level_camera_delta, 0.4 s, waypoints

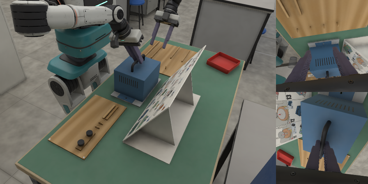R 31 531 839, 40 88 25, -85 26 46, 11. L 135 558 1045, -30 77 -57, 88 0 -47, 60. Base. Camera 686, 3 65 76, 100 -5 0

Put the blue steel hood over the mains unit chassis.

R500500500500500500527 L500500500 B500500500
